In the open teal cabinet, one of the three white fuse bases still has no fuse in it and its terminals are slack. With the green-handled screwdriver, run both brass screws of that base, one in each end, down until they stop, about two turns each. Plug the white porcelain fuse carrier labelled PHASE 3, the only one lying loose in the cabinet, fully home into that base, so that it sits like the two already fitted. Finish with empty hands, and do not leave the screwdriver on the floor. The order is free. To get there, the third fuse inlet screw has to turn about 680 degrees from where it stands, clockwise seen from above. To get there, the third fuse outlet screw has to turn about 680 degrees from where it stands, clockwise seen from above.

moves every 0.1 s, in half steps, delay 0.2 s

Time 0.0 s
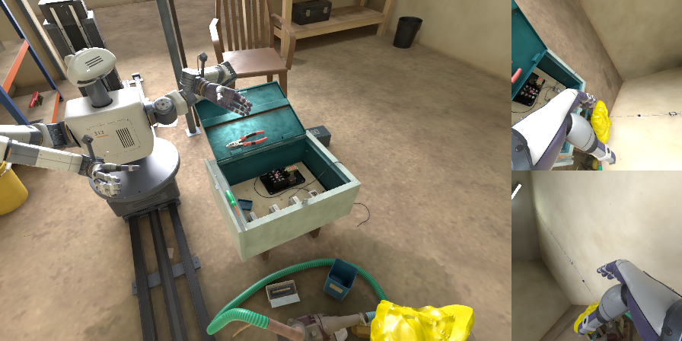C546 R400645387600499493494459409096t515488623i521606624m504606625r487607622l472604602e294610390 L481623451544496410418457462096t515512623i521394624m504394625r487393622l472396602e461646555

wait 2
Li501500500r500511501l500502501
Li502500500m501500500r500542494l502524507
Lm502500500r502563467l506554496
Li502500500r503551448l507561468
Ll504538454
Ll502511463
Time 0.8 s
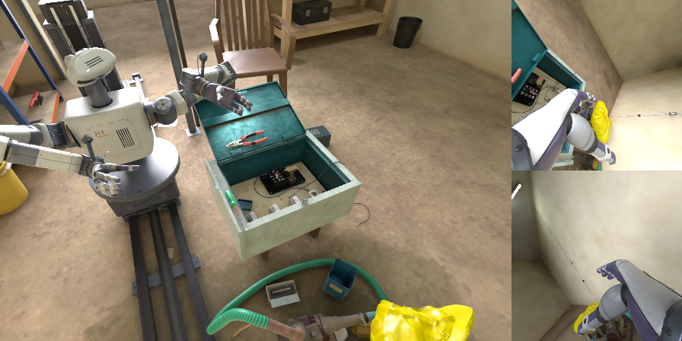C546 R400645387600499493494459409096t515488623i521606624m504606625r487607622l472604602e294610390 L481623451544496410418457462096t515512623i523395624m505394625r488449603l476437606e461646555

Ll501500486
Lr500500495l501500495
R500498500 L500498500l500500497
R500492500e500494500 L500492500r500499497l500500498e500494500
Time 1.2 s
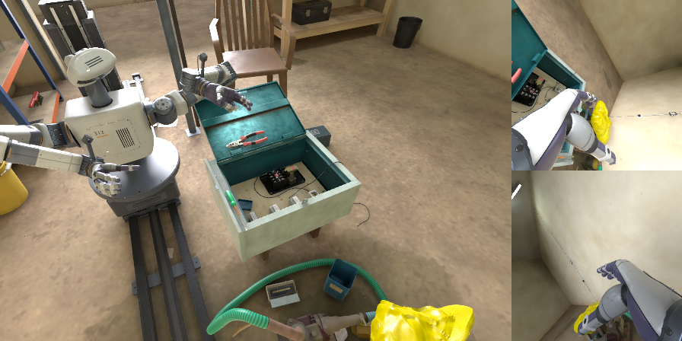C546 R400645388600499493494459409096t515488623i521606624m504606625r487607622l472604602e294610390 L481623451544496410418457462096t515512623i524395624m506394625r490460570l479461562e461646555

R500486500e500486500 L500486500l500500499e500484500
R500478500e502478500 L500478500e500476502
R500472500e502472500 L500472500e500470500
R500466500e500464500 L500466500e500464500
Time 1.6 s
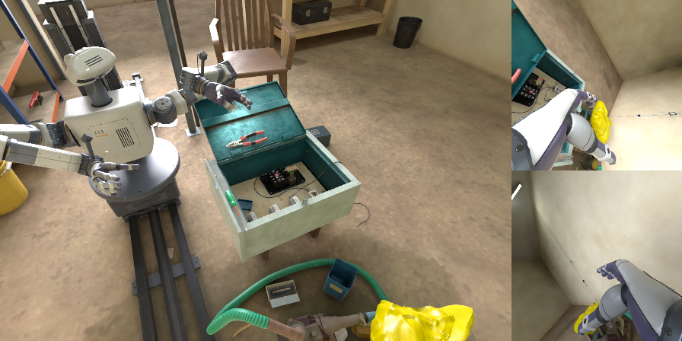C546 R400642388600499493493459409096t515488623i521606624m504606625r487607622l472604602e294607390 L481621451544496410418457462096t515512623i524395624m506394625r490460567l479461560e461644555

R500460500e500460500 L500460500e500460500
R500452500e498454502 L500452500e502458496
R500446500e494450504 L500446500e506458492
R500450500e496452504 L500450500e504458494
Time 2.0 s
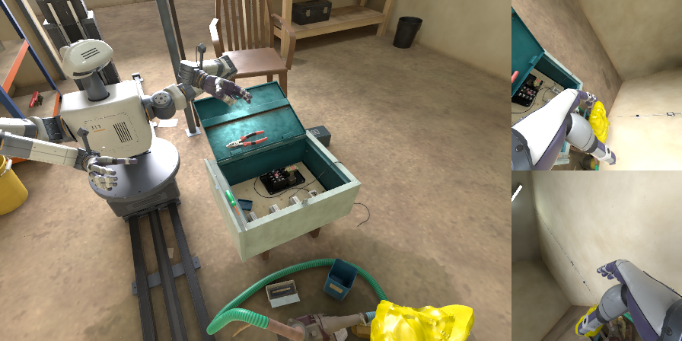C546 R400635388600499494494459409096t515488623i521606624m504606625r487607622l472604602e294599390 L481613451544496410418457462096t515512623i524395624m506394625r490459567l479461560e461636555

R500456500e498456500 L500456500e500456498
R500458500e500458500 L500456500e500456500
R500456500e498458500 L500456500e500456500
R500460500e500460500 L500460500e500458500
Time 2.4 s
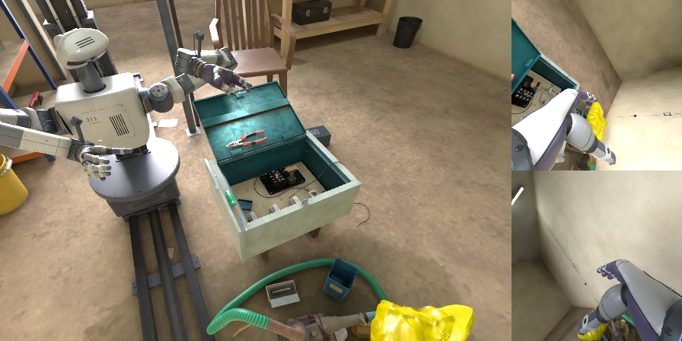C546 R400624388600499493494459409096t515488623i521606624m504606625r487607622l472604602e293589391 L481603451544496410418457462096t515512623i524395624m506394625r490459567l479461560e462627554

R500460500e500460500 L500460500e500460500
R500460500e500460500 L500460500e500460500
R500460500e500460500 L500460500e500460500
R500462500e502460498 L500462500e500458500
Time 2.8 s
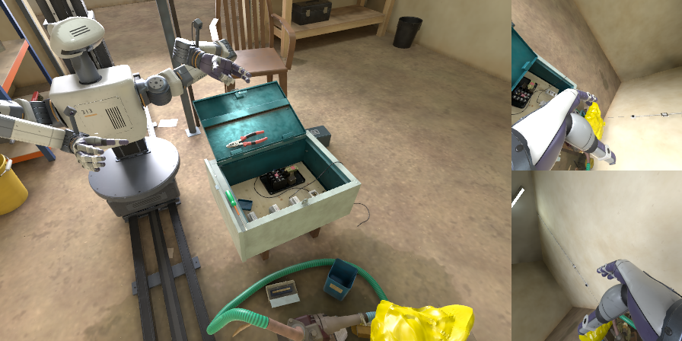C546 R400616388600499493493459409096t515488623i521606624m504606625r487607622l472604602e293581391 L481594451544496410418457462096t515512623i524395624m506394625r490459567l479461560e462618554

R500458500e500456500 L500458500e500456500
R500458500e500456500 L500456500e500456500
R500458500e500458500 L500458500e500458500
R500460500e500460498 L500460500e500458500
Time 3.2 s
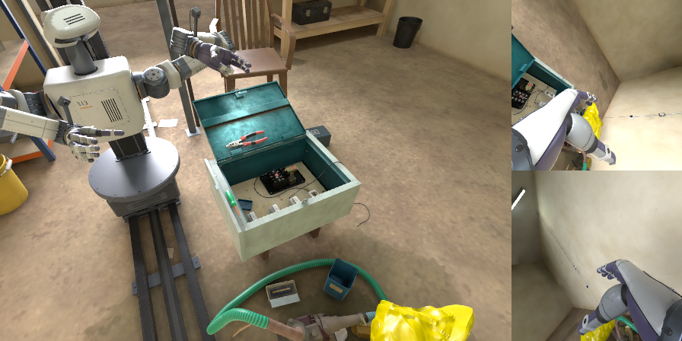C546 R400608388600499494494459409096t515488623i521606624m504606625r487607622l472604602e293574391 L481587451544496410418457462096t515512623i524395624m506394625r490459567l479461560e462612554

R500456500e500458500 L498456500e502458498
R500456500e500456500 L498456500e500456500
R500458500e500456500 L500458500e500456500
R500460500e502458500 L502460500e498456502
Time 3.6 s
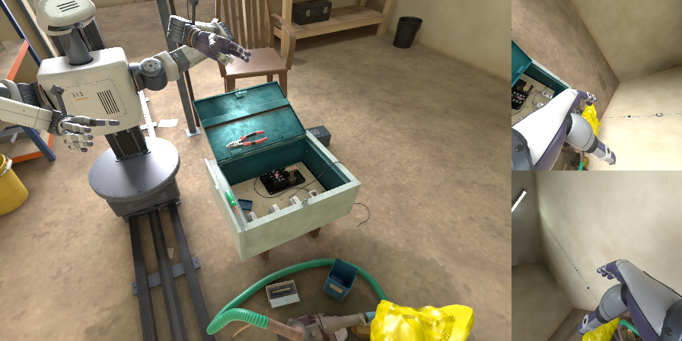C546 R400599388600499493494459409096t515488623i521606624m504606625r487607622l472604602e293566391 L481578451544496410418457462096t515512623i524395624m506394625r490459567l479461560e462603554

R500460500e500460500 L500460500e500458502
R500460500e500460500 L500460500e500458500
R500456500e498458500 L500456500e502458498
R500458500e500458500 L500458500e500458500
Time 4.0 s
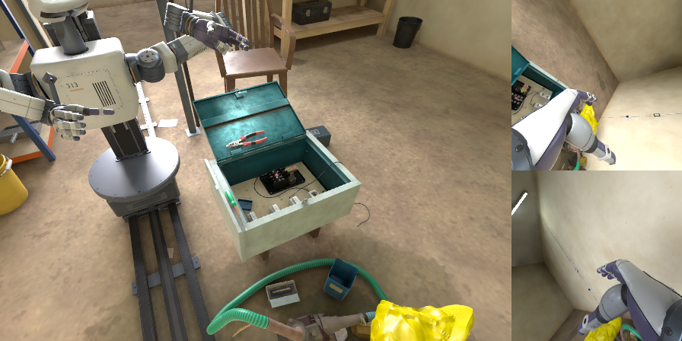C546 R400589388600499494494459409096t515488623i521606624m504606625r487607622l472604602e293555391 L481568451544496410418457462096t515512623i524395624m506394625r490459567l479461560e462592554

R500460500e500458500 L500460500e500458500
R500460500e500458500 L500458500e500460500
R500460500e500460500 L500460500e500458500
R500458500e500458500 L500460500e500458500
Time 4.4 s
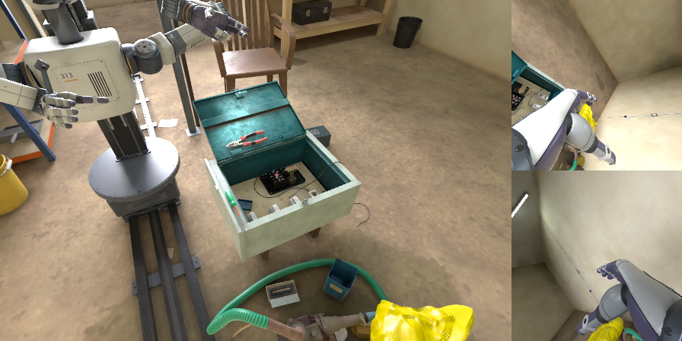C546 R400581388600499494494459409096t515488623i521606624m504606625r487607622l472604602e293546391 L481560451544496410418457462096t515512623i524395624m506394625r490459567l479461560e462583554

R500458500e500458500 L500458500e500458500
R500458500e500458500 L500458500e500458500
R500458500e500458500 L500458500e500458500
R500458500e500458500 L500458500e500458500
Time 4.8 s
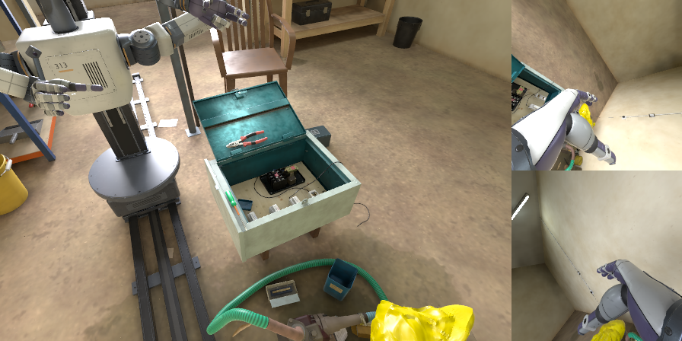C546 R400572388600499493494459409096t515488623i521606624m504606625r487607622l472604602e293537391 L481551451544496410418457462096t515512623i524395624m506394625r490459567l479461560e462574554

R500458500e500458500 L500458500e500458500
R500458500e500458500 L500458500e500458500
R500458500e500458500 L500456500e500458500
R500460500e500460500 L500460500e500458500
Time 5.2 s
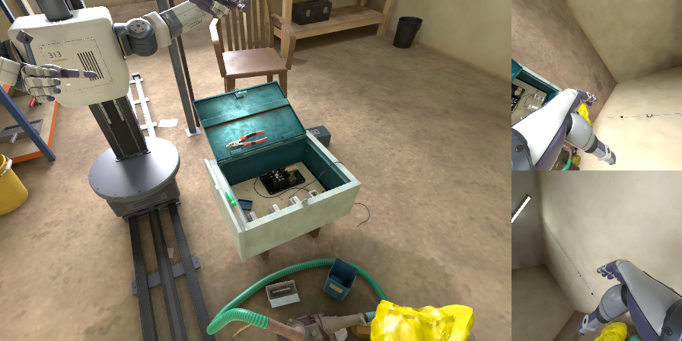C546 R400563388600499493494459409096t515488623i521606624m504606625r487607622l472604602e293528391 L481542451544496410418457462096t515512623i524395624m506394625r490459567l479461560e462566554

R500462500e502462498 L500464500e500460502
R500466500e504462496 L500468500e496458506
R500472500e506466494 L500472500e494460508
R500480500e504476496 L500480500e496472504
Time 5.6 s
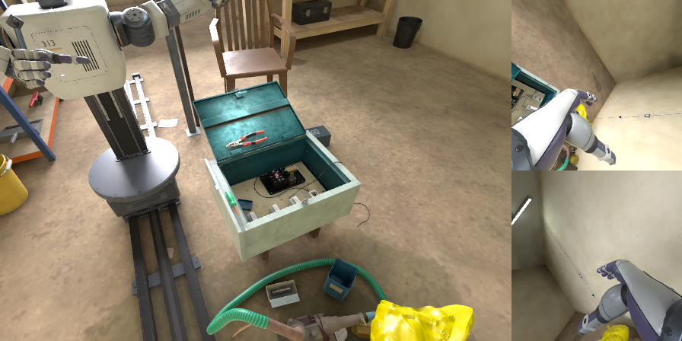C546 R400555388600499493493459409096t515488623i521606624m504606625r487607622l472604602e294520390 L481534451544496410418457462096t515512623i524395624m506394625r490459567l479461560e462557554

R500488500e502488500 L500488500e500486500
Le500496500
hold
hold
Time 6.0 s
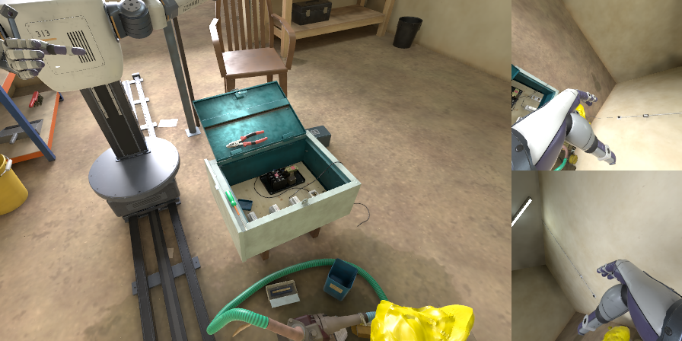C546 R400552387600499493493459409096t515488623i521606624m504606625r487607622l472604602e294517390 L481530451544496410418457462096t515512623i524395624m506394625r490459567l479461560e461553555

L500498500
L500500496500502502500
L498504488500506504500
L495508478500510506500e504498494
L491512468500516510500e504496490
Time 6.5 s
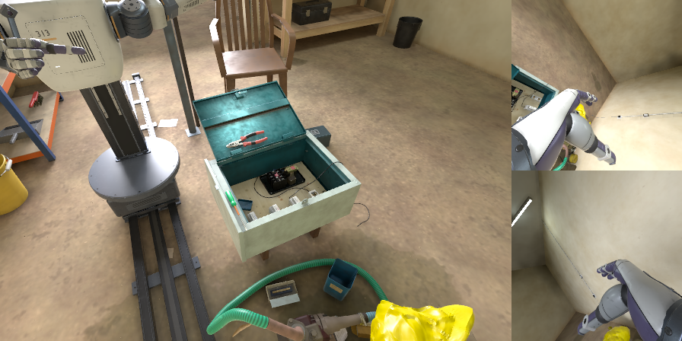C546 R400551388600499493494459409096t515488623i521606624m504606625r487607622l472604602e294517390 L481530451543496410418457463096t515512623i524395624m506394625r490459567l479461560e461553555

L485514458500522514500e506496488
L481518449499526518500e512502486
L476520441499532524500e515502482
L470520435495536528500e515502478
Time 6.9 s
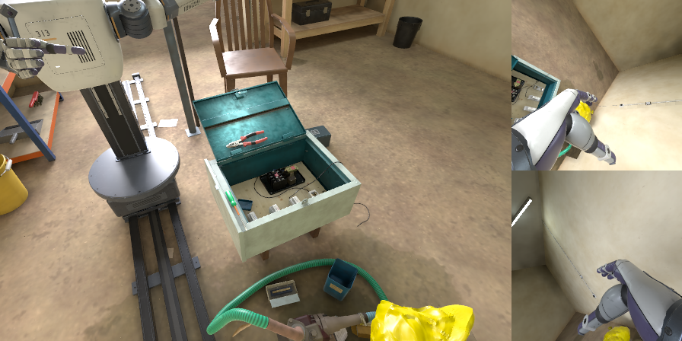C546 R400551388600499493493459409096t515488623i521606624m504606625r487607622l472604602e294517390 L478533443532499405418450473096t515512623i524395624m506394625r490459567l479461560e462553553

L462516431491538532500e517502476
L456512431489542538500e517504474
L454506429485544542500e517506476
L454496431479544547500e519512473
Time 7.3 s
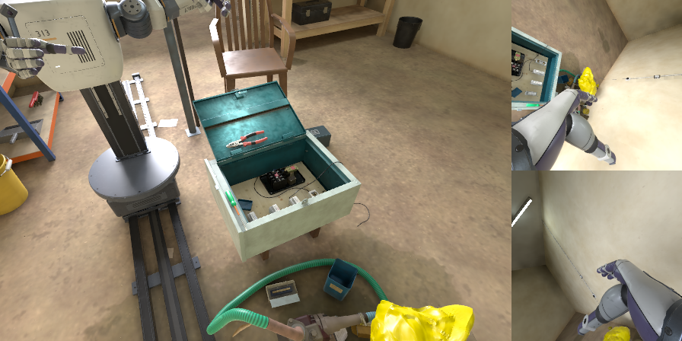C546 R400551388600499493493459409096t515488623i521606624m504606625r487607622l472604602e294517390 L469538427503498400429430500096t515512623i524395624m506394625r490459567l479461560e467554547

L458484437472542553500e519518471
L466468441466538557500e521524471
L482460445460532563500e521530469
L497460450454526571500e521542465
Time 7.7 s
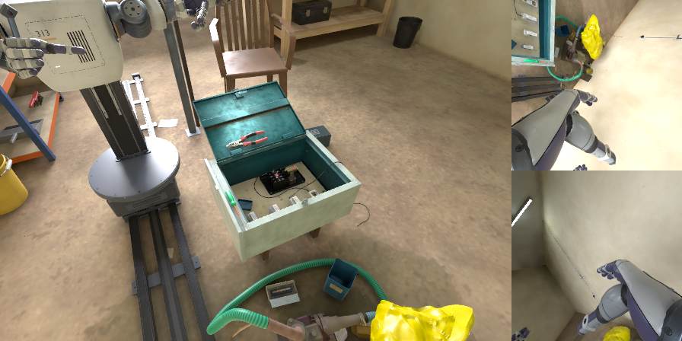C546 R400551388600499493493459409096t515488623i521606624m504606625r487607622l472604602e294517390 L459534414479475406463413532096t515512623i524395624m506394625r490459567l479461560e471557541

L515468452452520579500e521558459
L535480459451516585500e519570457
Re496502500 L551494467453512591500e513580458
L557516476457514607500e507590458
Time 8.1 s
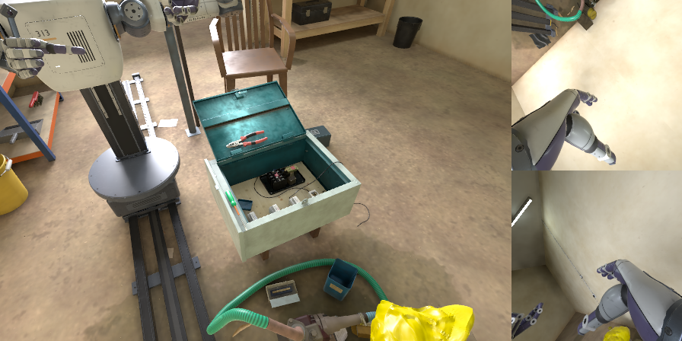C546 R400551388600499493493459409096t515488623i521606624m504606625r487607622l472604602e294517390 L461526406486441421509420559096t515512623i524395624m506394625r490459567l479461560e475565535

L545544479464522627500e501592468
L525568481472534641500e493590468
L509582482478542641500e489582476
L502588484478544641500e483580475
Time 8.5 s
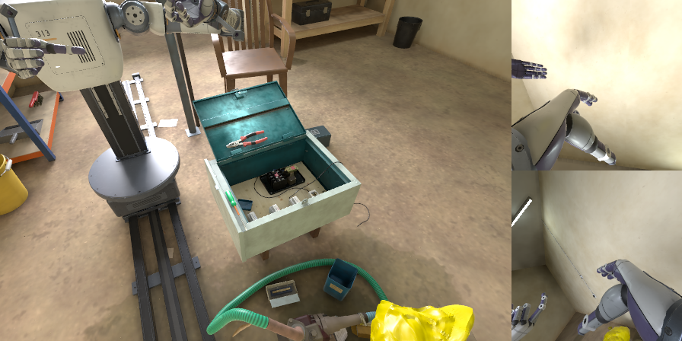C546 R400552388600499493494459409096t515488623i521606624m504606625r487607622l472604602e294517390 L474533401542432439570482569096t515512623i524395624m506394625r490459567l479461560e476586525

L502594486478540637500e481574479
L500600488478538637500e474574483
L496604492476534633500e470572485
L496608494474528629500e468570487
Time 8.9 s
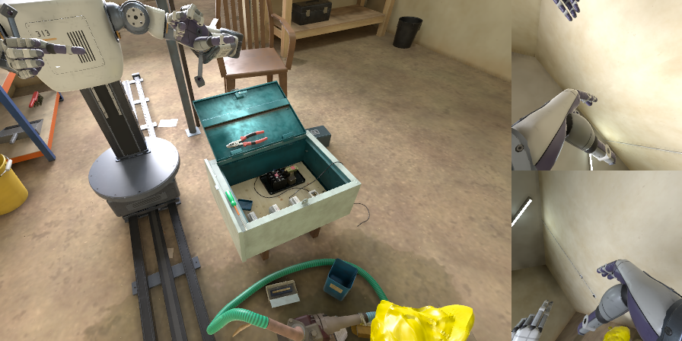C546 R400551387600499493494459409096t515488623i521606624m504606625r487607622l472604602e294517390 L475554398568481429562566542096t515512623i524395624m506394625r490459567l479461560e472602521

L498608498474520623500e464566491
L504616504474514621500e458568497
L514618512475504613500e452566503
L521620519475496605500e450562509
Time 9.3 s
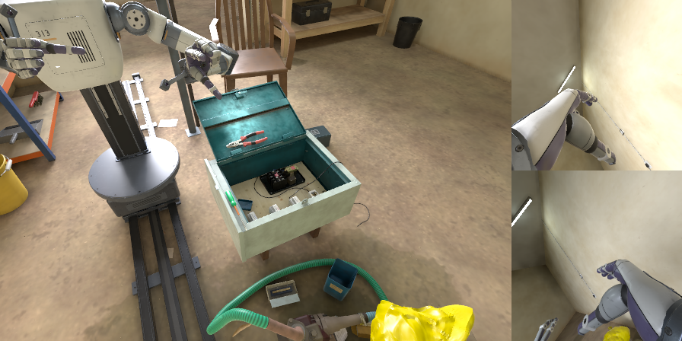C546 R400551387600499493494459409096t515488623i521606624m504606625r487607622l472604602e294517390 L475575397555519419498598522096t515512623i524395624m506394625r490459567l479461560e467613519

L523622527475488599500e448556514
L525636541481478593500e445552522
L526652557489468588500e445542530
L524658571500464578500e449530537
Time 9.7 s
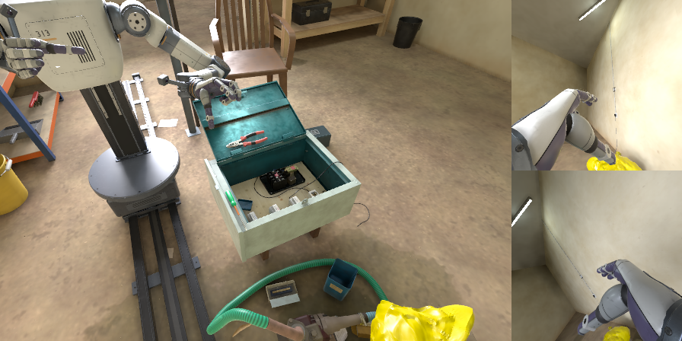C546 R400551387600499494494459409096t515488623i521606624m504606625r487607622l472604602e294517390 L479606403534540415425566500096t515512623i524395624m506394625r490459567l479461560e453629523

L518650579508462568500e457522537
L508632578512464556500e465516533
L500612572513468546500e469512527
L494590564511472536500e473508523
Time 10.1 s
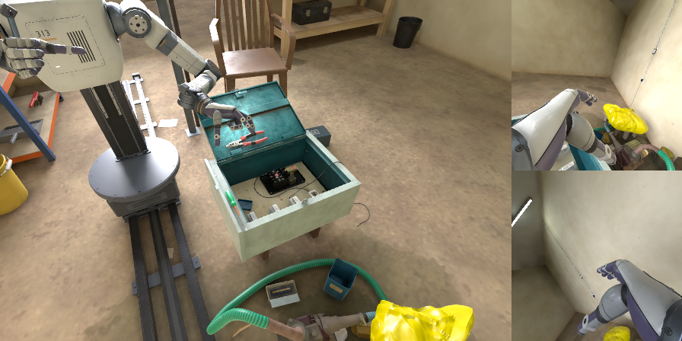C546 R400551388600499494494459409096t515488623i521606624m504606625r487607622l472604602e294517390 L482638419531558425405521478096t515512623i524395624m506394625r490459567l479461560e443634531

L492574556509476528500e477506519
L493552542507482520500e486502514
L495534528506488514500e492502508
L498516514504494506500
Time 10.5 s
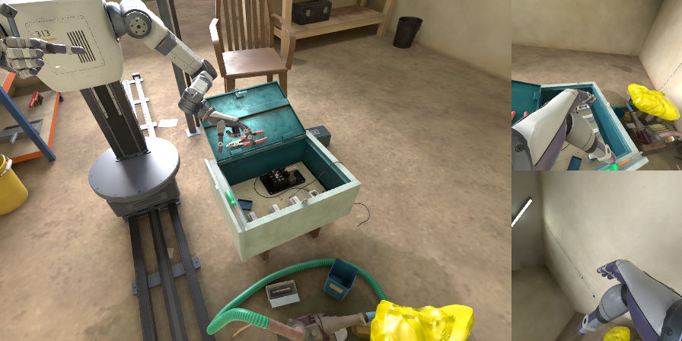C546 R400551388600499493494459409096t515488623i521606624m504606625r487607622l472604602e294517390 L480654431529569433408502462096t515512623i524395624m506394625r490459567l479461560e439635535

L500504506502498502500
L500500500
hold
hold
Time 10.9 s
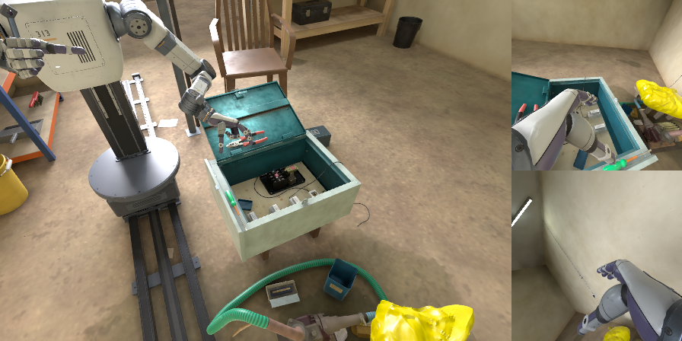C546 R400551388600499493494459409096t515488623i521606624m504606625r487607622l472604602e294517390 L480656433529571435409500460096t515512623i524395624m506394625r490459567l479461560e438635536

L492528488500500502500t500490501i500514501m500511500
L485556474498500506500t500488501i500515501m500512500
L483568467496498506500t500487501i500513500m500512500e475526473
L483568469496498506500t500488500i500511500m500512500e479522473
L481568469498500508500t500487500i500512500m500512500e477522473
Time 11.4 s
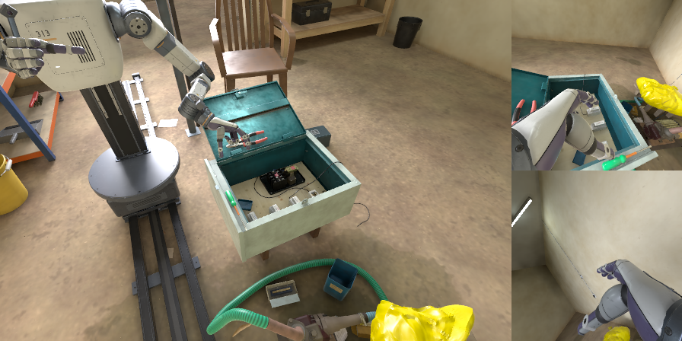C546 R400551388600499493493459409096t515488623i521606624m504606625r487607622l472604602e294517390 L478664429527571435409497459081t515502624i524408626m506404625r490459567l479461560e434639532

L481570469498500508500t500488500i500512500m500512500e475522471
L483570467496500508500t500489500i500512500m500512500e475522469
L483568469496500506500t500490500i500507500m500512500e477520469
L481568469498500506500t500490500i500505500m500510500e477518467
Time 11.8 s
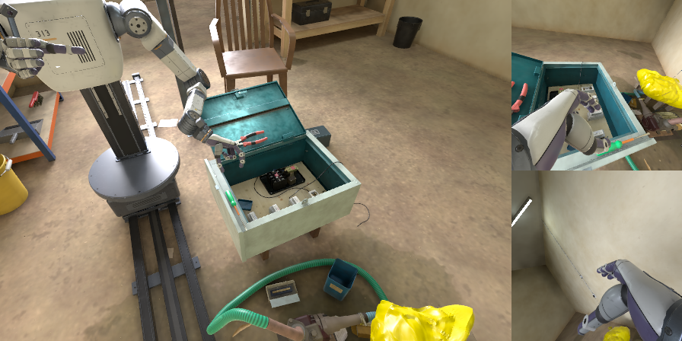C546 R400551388600499493493459409096t515488623i521606624m504606625r487607622l472604602e294517390 L474678423524571433409492459052t515488624i524422625m506418625r490459567l479461560e429644526

L483564471498498506500t500496500i500504500m500505500e479516467
L489542480t500497500m500503500
L496514494500500502500r500500499
Lt501491498i499504499m500505498r500500498l500500499
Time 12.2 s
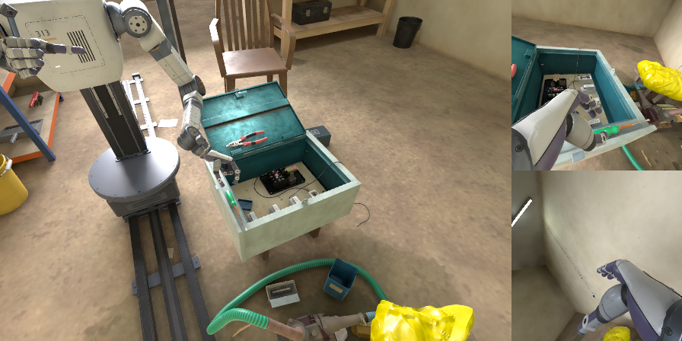C546 R400551388600499493493459409096t515488623i521606624m504606625r487607622l472604602e294517390 L471692416521570432410487458034t515478625i524430626m506430625r490459567l479461560e425647520

Lt500497499i500501499m500502499r500500499l500499500
Lt499500500i500499500m500499500l500500501
Lt499503501r500500501l500500501
L500504500
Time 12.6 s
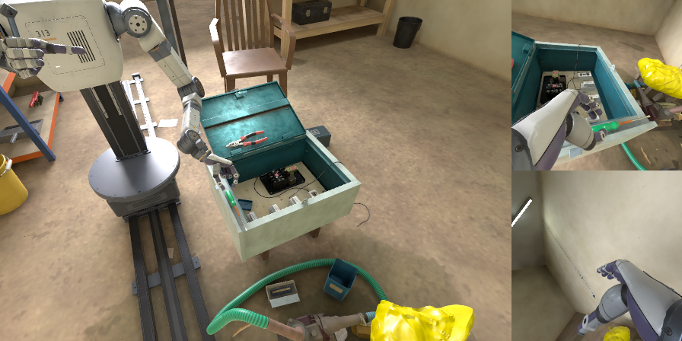C546 R400551388600499493494459409096t515488623i521606624m504606625r487607622l472604602e294517390 L470692416521570432410486459025t516473623i523433625m506433624r490460565l479461559e425647520

L502520496
L502536492
L502540492
L500536498
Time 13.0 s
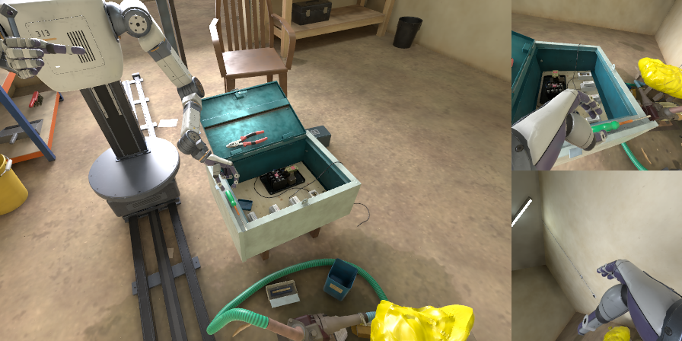C546 R400551388600499493493459409096t515488623i521606624m504606625r487607622l472604602e294517390 L471695416521570432410487459030t515476624i524431625m506431625r490460566l479461560e425648518

L504522504
L510510506
L516504508
L514504506
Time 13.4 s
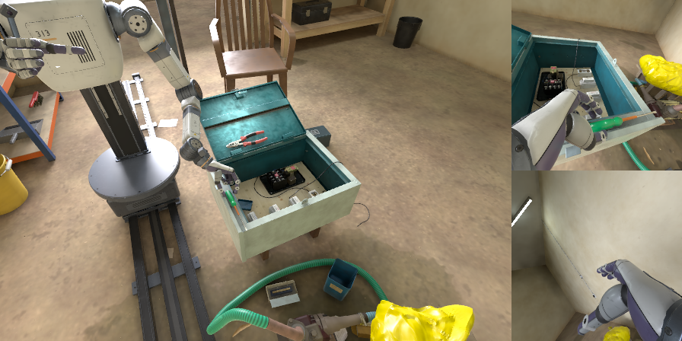C546 R400551388600499493493459409096t515488623i521606624m504606625r487607622l472604602e294517390 L471701415521570432410486459031t516476624i524431625m506431625r490460566l479461560e424648517

L506508504
L498508498
L494510496
L496510496e502500496
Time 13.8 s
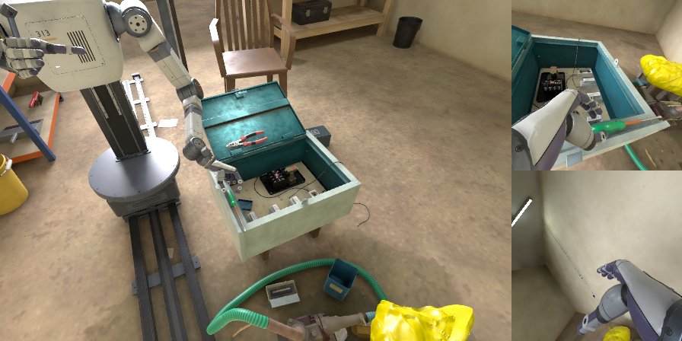C546 R400551388600499493494459409096t515488623i521606624m504606625r487607622l472604602e294517390 L473702416521570432410487459031t515476624i524431625m506431625r490460566l479461560e424648518

L496508498
L498506500
Lt499504500
hold
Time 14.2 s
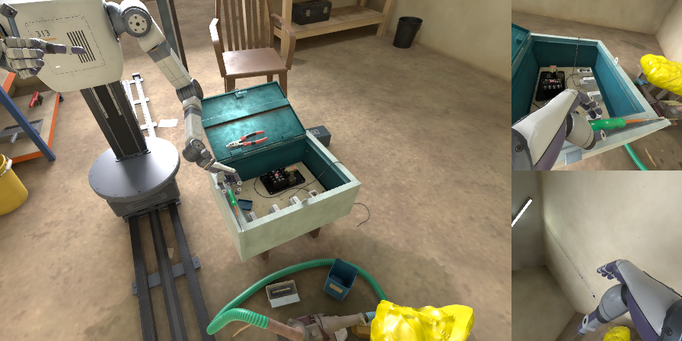C546 R400551388600499493494459409096t515488623i521606624m504606625r487607622l472604602e294517390 L473703416521570432410487459027t516473624i524431625m506431625r490460566l479461560e424648517

Lt498498501i500505500m500504500
hold
Li500505500m500504500
Lt499496500i500505500m500504500
Lt499495500i500505500m500504500
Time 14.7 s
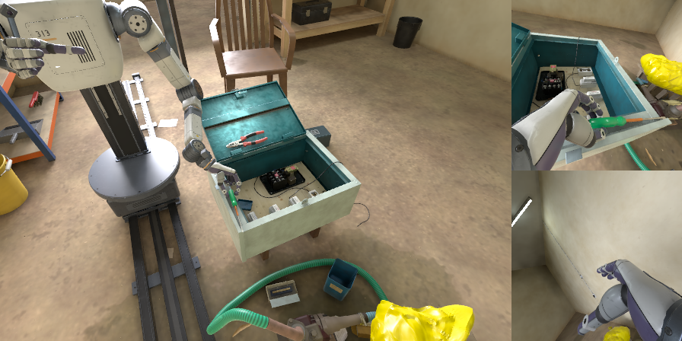C546 R400551388600499493493459409096t515488623i521606624m504606625r487607622l472604602e294517390 L473704416521570432410486459020t516470625i524435625m506434625r490460566l479461560e424648517

Lt499495500i500505500m500504500
Lt500500499i500500499m501504500
Lt500496499i499502499m501500500
Lt500491498i499504499m500501499r500500499l500500498
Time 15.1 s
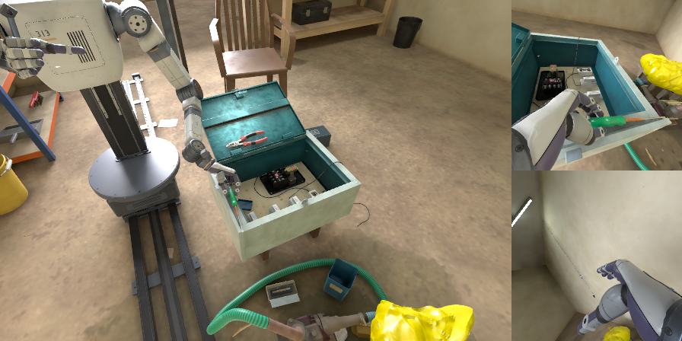C546 R400551388600499493493459409096t515488623i521606624m504606625r487607622l472604602e294517390 L473704416521570432410486459016t515469625i524438626m506438625r490460566l479461560e424648517

Lt501489497i499505499m499502498r500500497l501500497
hold
Lt501492498i499506499r500500497l501500497
Lr500500497
